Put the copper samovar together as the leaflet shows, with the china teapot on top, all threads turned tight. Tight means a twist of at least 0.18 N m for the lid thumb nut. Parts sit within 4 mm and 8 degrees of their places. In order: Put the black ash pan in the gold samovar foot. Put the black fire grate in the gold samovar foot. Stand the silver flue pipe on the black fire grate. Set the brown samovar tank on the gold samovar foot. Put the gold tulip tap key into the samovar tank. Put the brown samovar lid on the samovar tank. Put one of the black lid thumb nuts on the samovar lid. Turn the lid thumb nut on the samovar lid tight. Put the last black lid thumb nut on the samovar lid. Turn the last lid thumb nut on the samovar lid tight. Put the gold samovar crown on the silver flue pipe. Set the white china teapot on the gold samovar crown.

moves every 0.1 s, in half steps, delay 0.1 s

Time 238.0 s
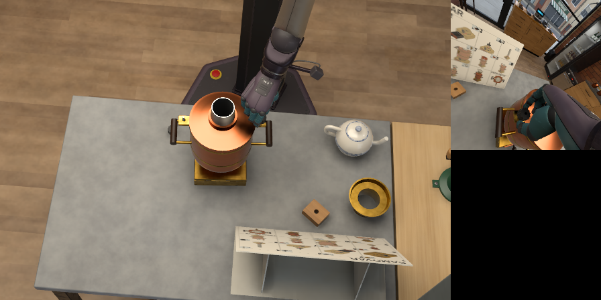C565 R536876453500600500449499414014t515526624i515567626m506543574r490540566l478539559e558739496

hold
Rt500501500i501494499
Rt500506498i501487497m500500498r500500498l501500499
Rt501512496i503482495m500500497r500500497l501500497
Rt501515496i502482495m500500497
Rm500500497r500500497
Ri502484495m500500497r500500497l501500498
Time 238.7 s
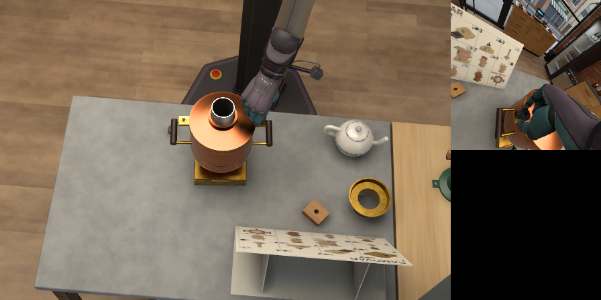C565 R536876453500600500449499414010t515529624i515564625m506544572r490540563l479539556e558739496

Rm500500497l501501498
Rm500500497r500500497l500501498
Rm500500497l500500498
Rm500500497r500501497l500500498
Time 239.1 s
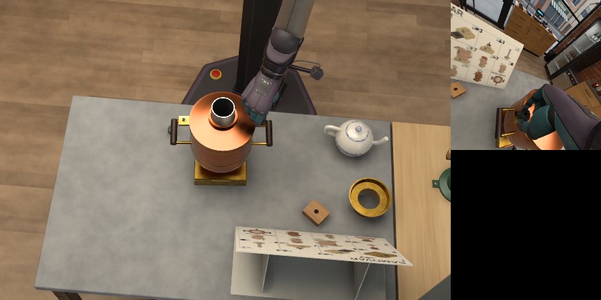C565 R536876453500600500449499414010t515529624i515564626m506544568r491540560l479540554e558739496

R499498504502506500500
R499498504502516500500m500500497l500501498
R499500504502528500500r499501498
R499500504500534500500
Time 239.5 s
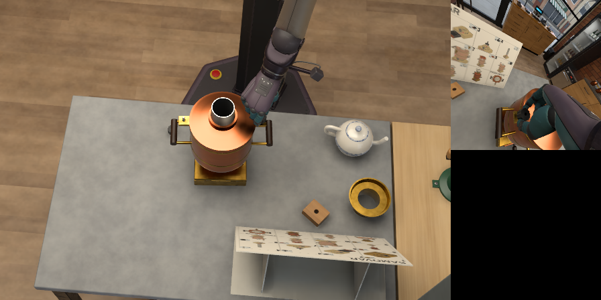C565 R536876453500600500446500416010t515529624i515564626m506544564r491541557l479540552e560739497

R499500504500536500500m500501499r499501499l500501499
R497500505500538500500e616540534
R500498500498536500500e610542537
R502498498498540500500e558524518
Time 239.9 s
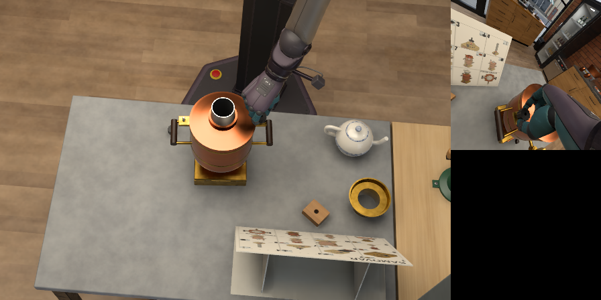C565 R536876453500600501431501428011t516528624i515564625m507545563r490542556l478542551e572742500

R501498496496554501500
R498498498498570500500
R496498503500588500500
R497498507502606500500
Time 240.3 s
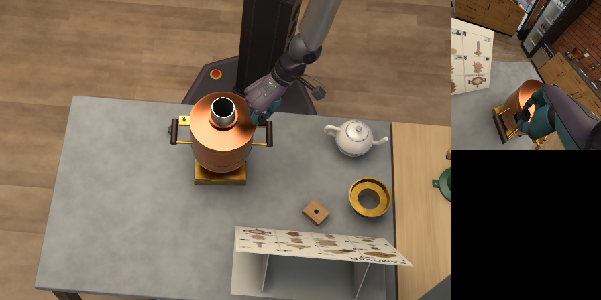C565 R536876452499600498413499450011t514528624i515563625m507545563r490542556l478542551e576744501

R499498508504620497500e422516449
R499500508504630497500t503516495r500501500e413528442
R501500508504634497500e387538435
R501500508502636498500e356548432
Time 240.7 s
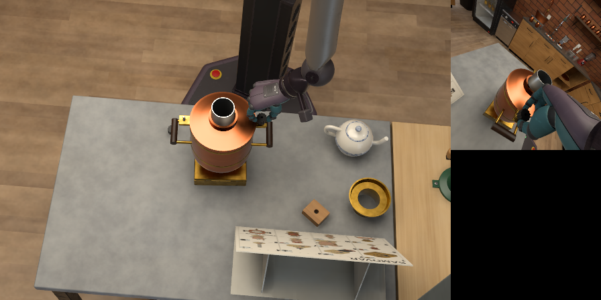C565 R536876452499600499400500508011t514528624i515563625m507545563r490542556l478542551e563745494

R501498506502636498500e332556436
R499498504502636498500e320566446
R499498504502634498500e318572459
R498498502502622500500e331570475
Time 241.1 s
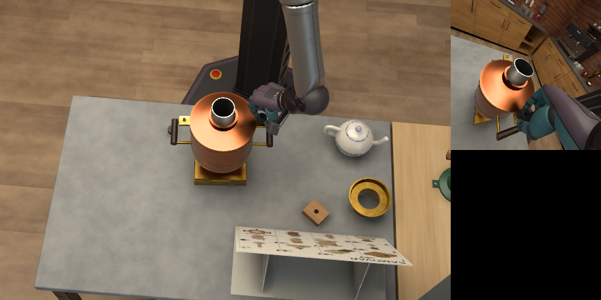C565 R536876453500600499429500571011t516528624i515564625m507545563r490543556l478542551e541752484

R498496502502602500500e356562489
R498496502500568500500
R498498502500538500500
hold
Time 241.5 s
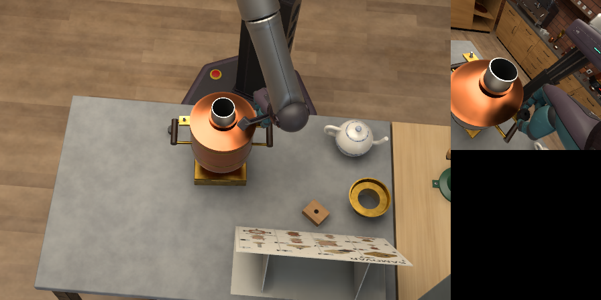C565 R536876453500600500473500596011t516528624i515564625m507545563r490543556l478542551e519761481

R498498502
hold
hold
Rt501510497i501490497e490506500
R498498502500496500500t500502500i500498500
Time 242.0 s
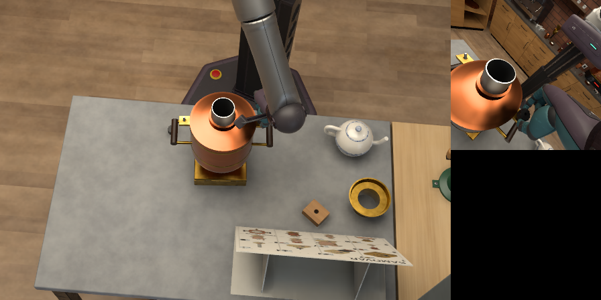C565 R536876453500600500477500597011t516528624i515564625m507545563r490543556l478542551e517762481

R499498504500484500500t500498500i500501500e484510501
R499498504500466500500t500497500i500503500
R499498504500432500500t500496500i500504500
R499498504500400500500i500503500
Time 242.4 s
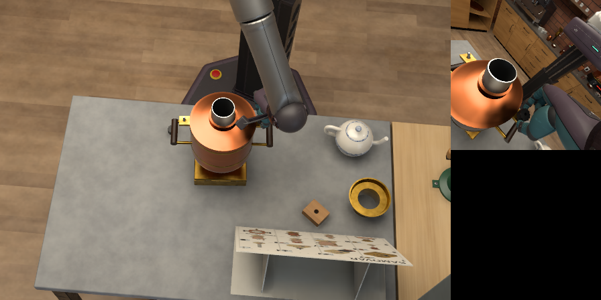C565 R536876453500600500471499596014t516526624i515565626m507545563r490543556l478542551e515763481

R500498502498374500500t500499500i500503500m500500502r500499501l500499501
R500498502498362500500m500499506r500499504e555452511
R500498502500358500500m500500506l500499504
R498496502500356500500m500500506r500499507
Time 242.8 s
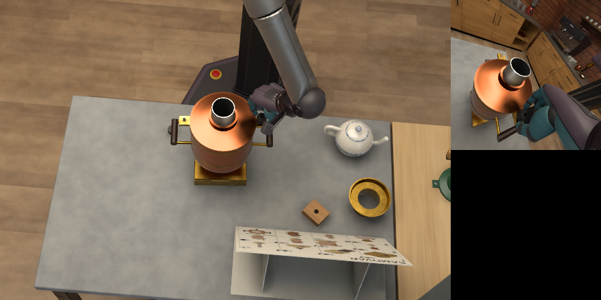C565 R536876453500600500424500565018t515524624i515569626m507544565r490542557l478541551e520759481

R498496502500356500500m500501504l501499506
R499496504500356500500m500500502r500499505
R501498504500356500500m500500502r500500502l501499504
R503498506500356500500r500500501l500500502
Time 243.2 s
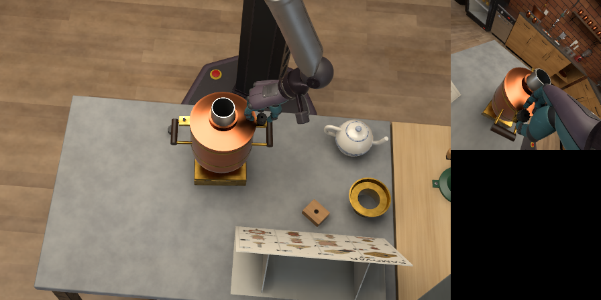C565 R535876453500600500401500486019t515524624i515570626m507544571r490540565l479539558e525748486

R503498506500356500500m500500502l500500501
R501498508500356500500
R501498508500356500500
R502500510500358500500m500499501
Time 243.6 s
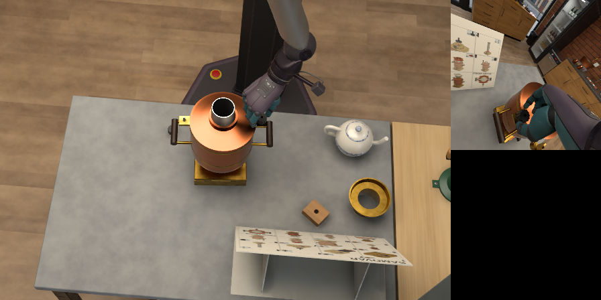C565 R536876452500600500431500428018t515524624i515570626m507544573r490541565l479539559e523743490

R500500510500364498500r500500501
R497500509500376498500e368512546
R495498509500410498500
hold
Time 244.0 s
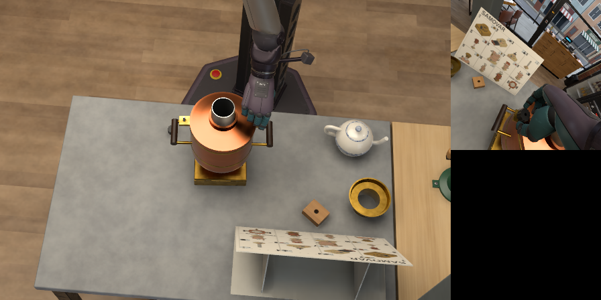C565 R536876453499600501496501400018t515524624i515570626m507543574r490540566l479539559e509741496

hold
hold
hold
hold
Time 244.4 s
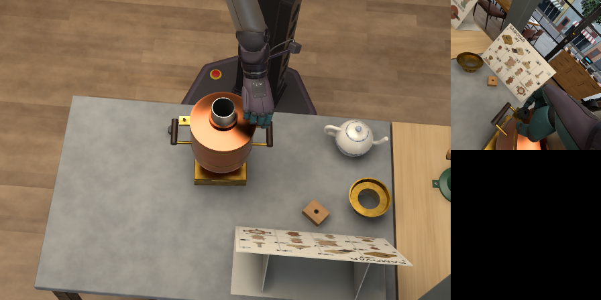C565 R536876453500600501519501402018t515524624i515570626m507543574r490540566l479539559e500742499

R500500500t500504500i500494500
hold
R502498498498502500500t499504500i500494500
R502498498500506500500t499504500i500500499
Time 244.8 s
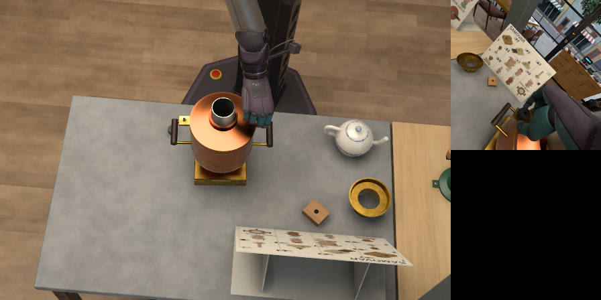C565 R536876453500600500519500402014t516526624i515567626m507543574r490540566l479539559e500743499

R500498500500518500500
R500498500500538500500t501504499i501492498r500500499
R500498500500572500500t501510497i502486497m500500497r500500497l500500498
R500500500500602500500t502515495i503482495l501500497e611492462
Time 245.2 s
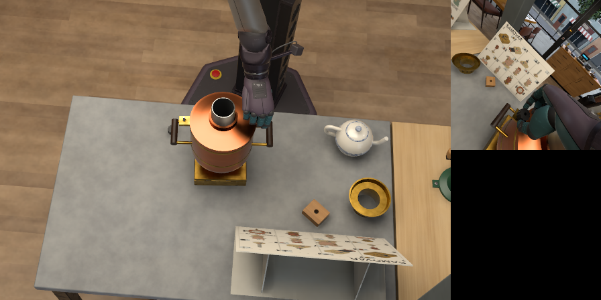C565 R536876453500600500511500401012t514527625i515566625m507543574r490540566l479539559e503742498

R498500502500626502500t502516496i502485496m500500497r500500497
R499498504498638502500t504517495m500500497r500500497l501501497e613506464
R497498505500644502500t505517496i501488496m500500497r500500497
R497500507500646502500m500500497r500500497l500500498
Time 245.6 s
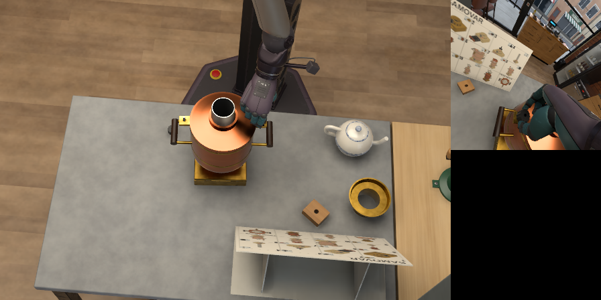C565 R536876452501600500456500410011t512527624i516562625m507543570r490540562l479540556e519741492

R499500508502646502500t505516496m500500497r500500497l500500498
R500500510502646502500
R502500510502646500500t504517495m500500497r500501497l500501498
R502500510502646500500
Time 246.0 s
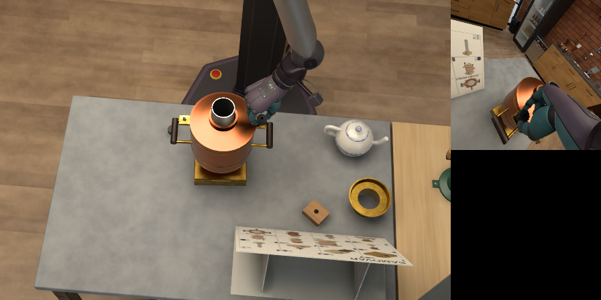C565 R535876452500600499406500465011t514526624i515562625m507543567r490540559l479540553e528746488

R501500508502646500500
R501500508504646499500t504516496m500501498r500501499l500501499
R501500506502646498500
R501498506502644498500
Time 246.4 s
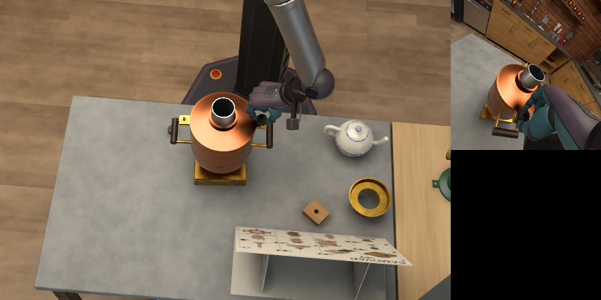C565 R536876452499600499412500547011t514527624i515562625m507544564r490542557l478541552e525756482

R501498506502636498500m499501499r499501499
R501498504502622498500e430546494
R499498504502588500500
hold
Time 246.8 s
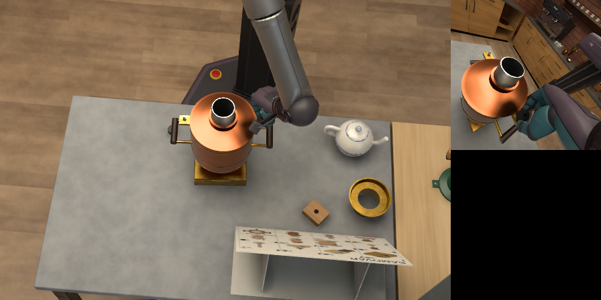C565 R536876453500600500456500590012t515527624i515562625m506545563r490542556l478542551e519761481

hold
hold
hold
hold
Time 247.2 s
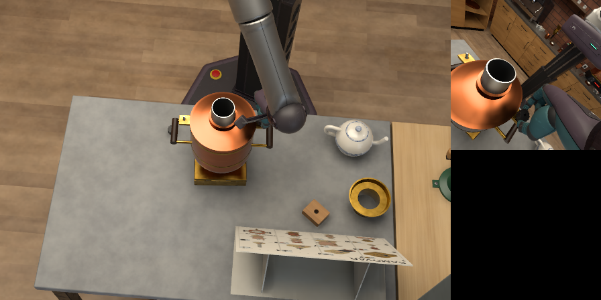C565 R536876453499600500477500597012t514527624i515562625m506545562r490542556l478542551e514763481

R498500502500498500500t503513497i502490497
R498500502500494500500t501504499i500497499
R498498500500484500500t500499500i500501500
R498498500500466500500t500497500i500503500
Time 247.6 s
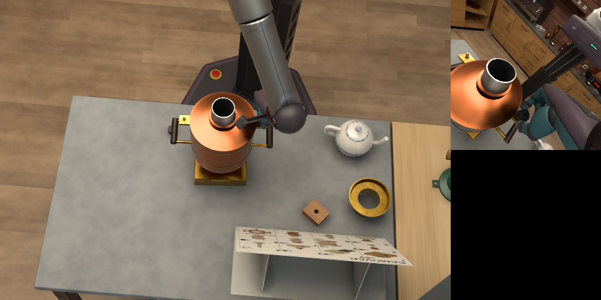C565 R536876453500600500476500597013t514526624i515563625m506545562r490542556l478542551e515763481

R500498500500432500500t500496500i500503500
R500500502500400500500
R502498502500376500500t500499500i500503500m500500501r500500501l500500501
R500498502500364500500t501501500i500503500m500499505r500500503l501498503
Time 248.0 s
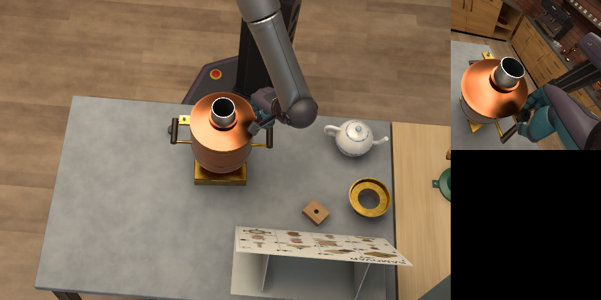C565 R536876452500600500437500578018t514522624i515567625m506545563r490542556l478542551e519761481

R500498502500358500500m500498507r500499503l500499503
R500498502500356500500i500502500m500498508r500498507l501498505
R500498502500356500500m500500505
R503498504500356500500m500501505r500500504l500500503
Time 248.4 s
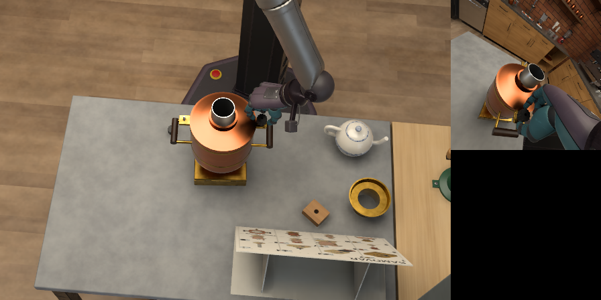C565 R536876452500600500403500524018t515524624i515570625m506543570r490541562l478540556e523755482

R501496504500356500500m500500502r500500502l500500502
R501496506500356500500m500500502r500500502
R501498506500356500500m500500501
R501498508500356498500l501500501
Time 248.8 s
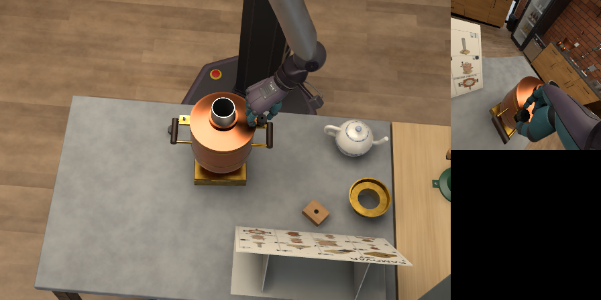C565 R536876451499600500413500450018t515524624i515570625m506543573r490540565l478539558e524747487

R501500508500356498500e427476537
R502500510500358498500e399488540
R500498510500364498500e378500546
R498498511500376498500
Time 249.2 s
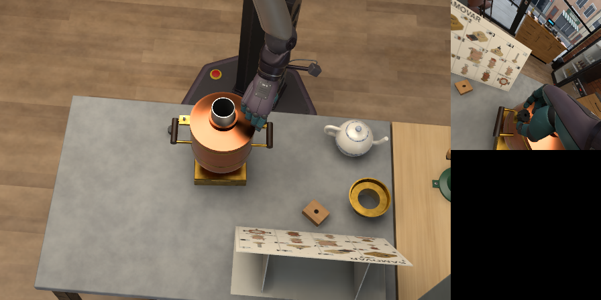C565 R536876451500600500471500404018t515524624i515570625m506543574r490540566l479539559e516742492

R497498509498410500500
hold
hold
R498498502500492498500
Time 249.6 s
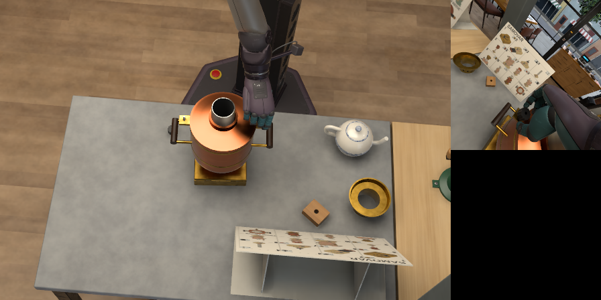C565 R536876453499600500517500401018t515524624i515570625m506543574r490540566l479539559e501743498

hold
R496498501
hold
hold
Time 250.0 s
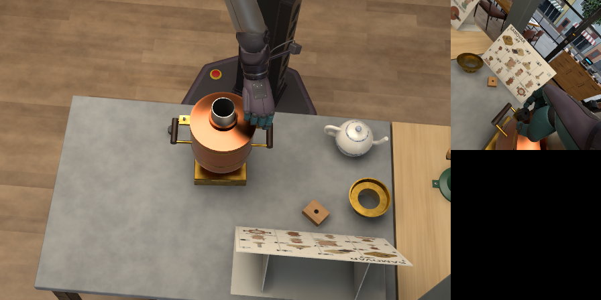C565 R536876452500600500519500402018t515524624i515570625m506543574r490540566l479539559e499743499

R500498502500502500500t500505500i499496500
R500498502
R500498500500504500500i500496500
R500500500500506500500t500504500i500496500
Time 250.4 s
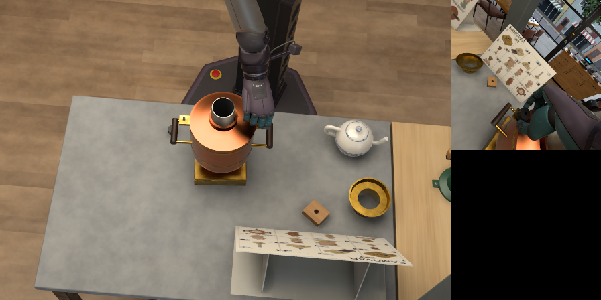C565 R536876452500600500519500402013t515528624i515568625m506543574r490540566l479539559e499743499

R500500500500518500500i501500500
R500500502500536500500t500502500i500498500
R500498502500570500500t501508498i501492498m500500499r500500498l500500499
R500500502500602500500t501513496i501486496m500500497r500500497l500500497e607492461
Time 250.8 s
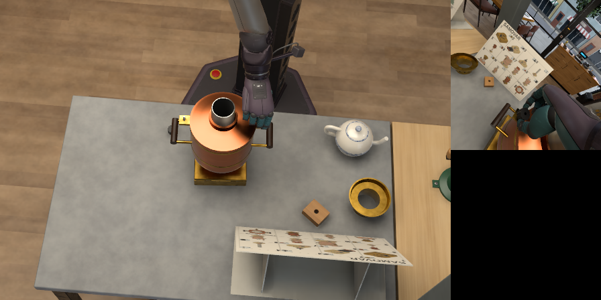C565 R536876452500600500508500400011t515528625i515567625m506543574r490540566l479539559e502743498

R498500502498626500500t502515495i502486495
R498498502498640502500t503517495i502486496m500500497r500500497e611508460
R497498505500644502500m500500497r500500497l501501498
R499498504502646502500i502488497m500500497l501501498
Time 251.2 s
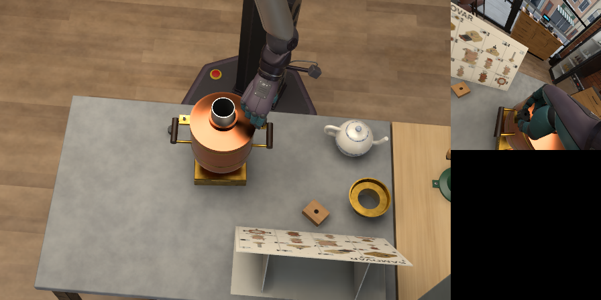C565 R536876451501600499448500415010t514529624i516564625m506543570r490540562l479539556e517742492

R499498508502646502500i502487496m500500497r500500497l501501498
R499500508502646502500m500500497l500500498
R501500508502646502500m500500497r500501497l500500498
R501500508502646500500
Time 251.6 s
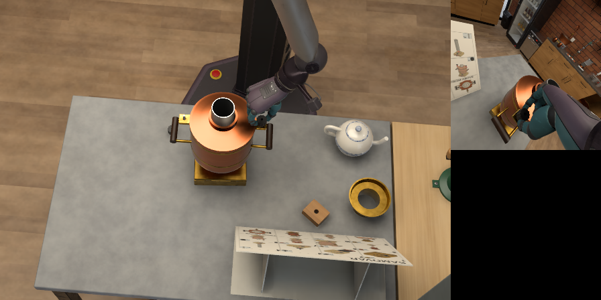C565 R536876451500600499403500474010t514529624i516563625m506544566r490540559l479540553e526747487

R501498508502646500500m500501497r500501498l500501498
R499498508502644498500
R499500508502644498500
R499500506502644498500t503516495m500501499r500501499
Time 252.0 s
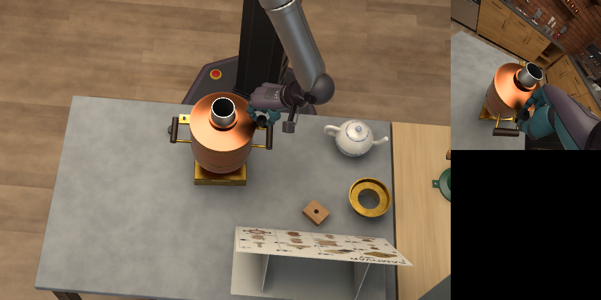C565 R536876452500600499412500547010t514529624i516563625m506544563r490541557l478541551e525755483

R499500506502636500500
R499498504502622500500
R499498504502588500500e449532499
hold
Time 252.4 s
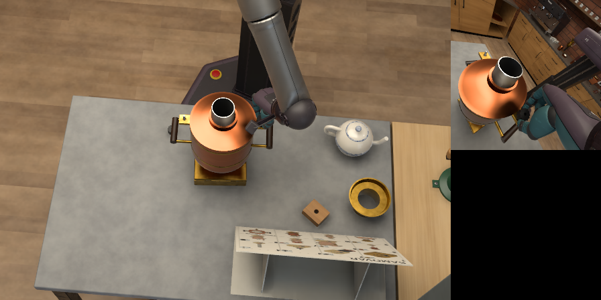C565 R536876452499600500462500593011t515528624i516563625m506545563r490542556l478541551e518761480

hold
hold
hold
hold
